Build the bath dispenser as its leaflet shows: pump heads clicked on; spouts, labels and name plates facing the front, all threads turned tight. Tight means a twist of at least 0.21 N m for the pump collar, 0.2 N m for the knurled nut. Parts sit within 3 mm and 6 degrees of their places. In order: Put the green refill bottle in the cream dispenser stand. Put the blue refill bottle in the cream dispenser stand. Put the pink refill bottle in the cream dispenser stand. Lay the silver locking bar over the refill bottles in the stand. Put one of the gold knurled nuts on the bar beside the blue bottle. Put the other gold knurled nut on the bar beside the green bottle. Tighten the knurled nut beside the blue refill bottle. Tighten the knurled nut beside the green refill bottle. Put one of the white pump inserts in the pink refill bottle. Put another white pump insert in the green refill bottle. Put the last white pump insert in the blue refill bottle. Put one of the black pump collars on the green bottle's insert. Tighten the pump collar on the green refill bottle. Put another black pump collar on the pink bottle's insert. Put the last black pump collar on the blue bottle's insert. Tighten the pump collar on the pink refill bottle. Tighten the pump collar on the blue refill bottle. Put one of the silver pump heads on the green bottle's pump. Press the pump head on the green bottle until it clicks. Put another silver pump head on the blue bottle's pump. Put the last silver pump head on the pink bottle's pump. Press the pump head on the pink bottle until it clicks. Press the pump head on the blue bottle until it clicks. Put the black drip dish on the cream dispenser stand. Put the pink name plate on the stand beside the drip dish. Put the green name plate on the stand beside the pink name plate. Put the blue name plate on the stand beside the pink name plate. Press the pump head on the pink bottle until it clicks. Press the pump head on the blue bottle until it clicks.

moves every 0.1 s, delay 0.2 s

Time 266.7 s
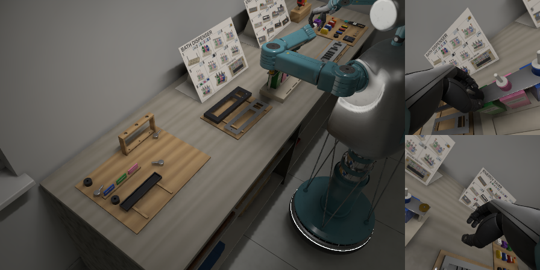C546 R653723674500600500436501576028t515525624i524568626m507568625e739670636 L596743616500600500593500463028t516476625i524433626m506433626e571691553

L499500499500550500500t503472490i498514495m499514494
L500500499500552500500t502473490
L500500499500552499500t502472490i498516495m499516494e481497461
L500500500501552499500
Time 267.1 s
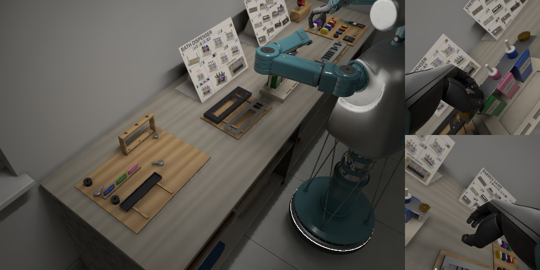C546 R653723673500600500436501576028t515525624i524568626m507568625e739670636 L596744616500600499557499418024t516473624i524434626m506433625e564689542

L499500500501548499500e492493479
L499500500500544499500
L499500500500541499500t501474491i497515495m500514494
L499500500500540499500t501476492i497514496m500513495
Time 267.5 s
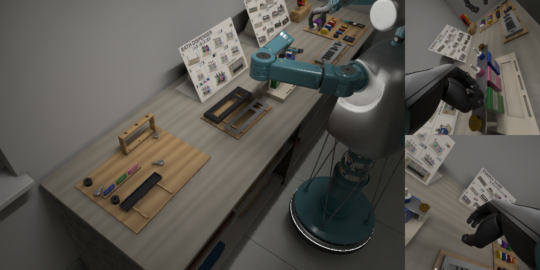C546 R653723673500600500436501576028t515525624i524568626m507568625e739670636 L596744616500600500488500401024t516473624i525435626m506434625e558687529

L499500500500541500500t501477493i497513496m500512496
L500500500500544500500t501478493
L500500501501548500500t501479493i498512496
L500500501501551500500t501479494m500511496
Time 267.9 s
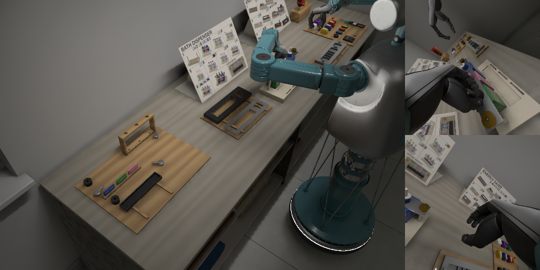C546 R653723673500600500436501576028t515525624i524568626m507568625e739670636 L595744616500600499434499425024t516473624i524434626m506434626e558689531

L500500501500551500500
L500499500500535500500t501478493m500512495
L500499500500515500500t501477493i498513496
hold
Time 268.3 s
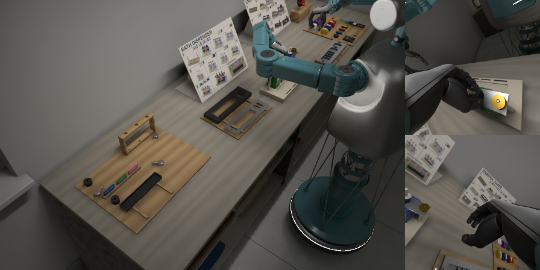C546 R653723674500600500436501576028t515525624i524568626m507568625e739670636 L596744617501600500401501486024t516474624i524435626m506434626e566694545

Lt501476492
hold
Lt501479494i498511497m500511496
L500499500500499500500t500491498i499505499m500505499
L500500500500497500500t500501500i500499500m500499500
